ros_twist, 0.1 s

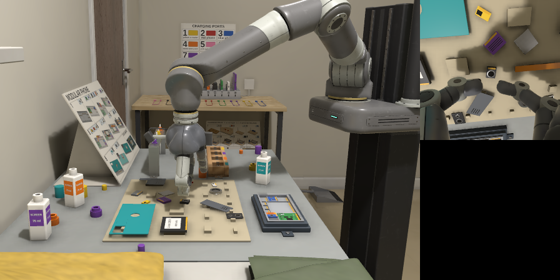R 671 228 43, -2 -5 -100, -38 -92 5, 21, tips 0 -23 158, 30 125 157, 0 21 160, -30 124 157. Camera 914 1213 407, -29 -93 -23, -96 29 2

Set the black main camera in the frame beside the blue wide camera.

twist: {linear: {x: 0.003, y: -0.011, z: -0.003}, angular: {x: -0.02, y: 0.02, z: -0.13}}
gripper: {position: 0.020}
thumb: {thumb_x: 0.000, thumb_y: 0.000, thumb_z: 0.000}
index: {index_x: 0.000, index_y: 0.000, index_z: 0.000}
middle: {middle_x: 0.000, middle_y: 0.000, middle_z: 0.000}
ring: {ring_x: 0.000, ring_y: 0.000, ring_z: 0.000}
